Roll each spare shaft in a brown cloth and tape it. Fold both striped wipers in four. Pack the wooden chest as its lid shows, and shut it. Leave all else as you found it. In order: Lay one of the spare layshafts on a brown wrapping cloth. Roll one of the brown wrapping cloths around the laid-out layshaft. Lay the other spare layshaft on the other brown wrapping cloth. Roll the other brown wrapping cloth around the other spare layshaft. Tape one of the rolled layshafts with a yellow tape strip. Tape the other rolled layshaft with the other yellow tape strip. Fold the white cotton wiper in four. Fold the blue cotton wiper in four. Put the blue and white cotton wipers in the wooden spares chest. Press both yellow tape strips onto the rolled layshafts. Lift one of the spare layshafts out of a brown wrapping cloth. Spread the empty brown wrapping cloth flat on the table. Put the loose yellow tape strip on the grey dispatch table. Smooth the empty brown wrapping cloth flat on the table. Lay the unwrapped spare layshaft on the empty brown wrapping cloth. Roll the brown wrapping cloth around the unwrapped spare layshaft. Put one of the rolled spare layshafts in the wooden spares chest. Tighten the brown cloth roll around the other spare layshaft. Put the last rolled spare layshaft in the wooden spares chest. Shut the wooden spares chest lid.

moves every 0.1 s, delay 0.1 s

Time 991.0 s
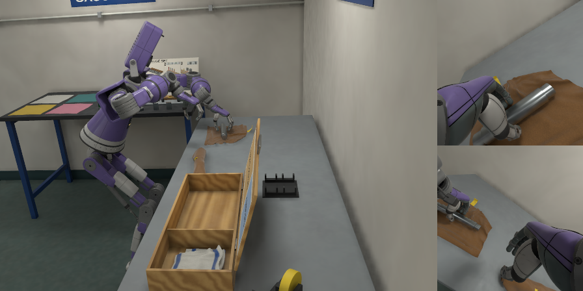C522 R458650723499600500600501490031t515525624i521570625m504571625r488571622e393613662 L495684775500600492400500506046t515484624i521423625m504422625r488422621e453631854

R507514511t500509498i500495499m500497499 L498481504
R506514510t499493502i500504501m500500501 L497483507502500499500
R506514510500499499500 L494489512502500500500
R506514511 L491493515502499500500
R506514511 L490496518
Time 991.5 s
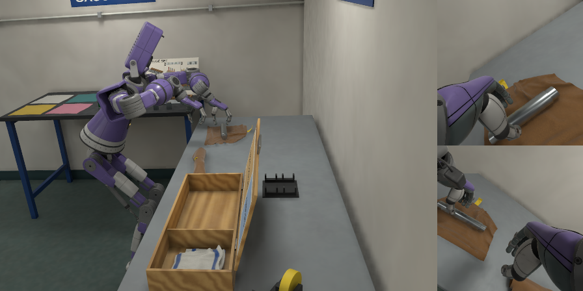C522 R462657729500600500600500492028t515526624i521569625m504569625r488570621e399615664 L492676779500600496400500505046t515484624i521423625m504422625r488422621e452626856

R506515510 L490497518
R506515510500499500500 L490498518501500500500
R506515510 L490499518
R506515509e512502506 L489499518501500500500
R506515509e511501505 L489499518501499500500
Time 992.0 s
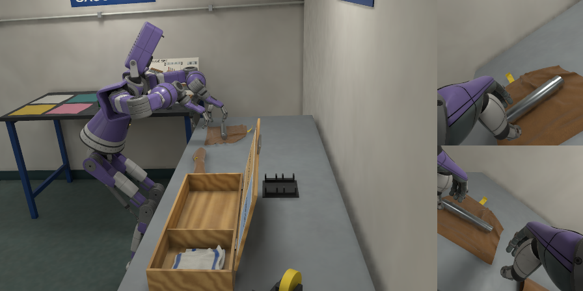C522 R465665734500600500600500493030t515525625i521569625m504569625r488570621e406617667 L487675788501600497400501505046t515484624i521423625m504422625r488422621e449625864

R506515509500499499500 L489500518
R505515509 L489502517501500501500
R505515509500499500500 L489504516501500501500
R506516509 L489506516
R505516508500499500500 L489509516501500500500
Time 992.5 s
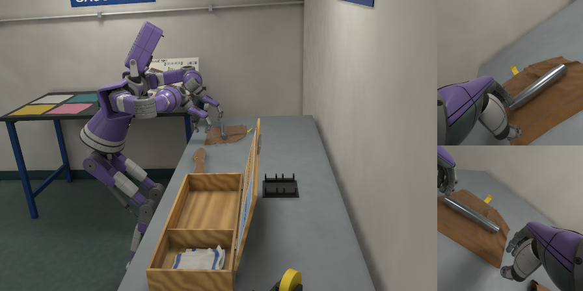C522 R467673739500600500600500494030t515525625i521569625m504569625r488570621e411619670 L481676796500600498400500504046t515484624i521423625m504422625r488422621e444625873

R505516508 L489511515e492501512
R505516508500499500500 L490512513501500500500
R505516508 L490512513
R504514507 L492511511
R504513506500499500500 L493511509
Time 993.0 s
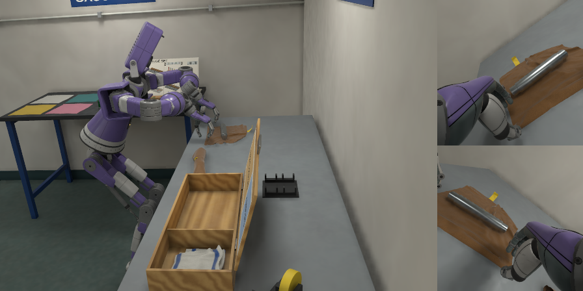C522 R470681743500600500600500495030t515525625i521569625m504569625r488570621e416623674 L475682803501600499400501504046t515484624i521423625m504422625r488422621e440627879

R503510504 L494509507
R502506503 L496506505
R501503502
hold
hold
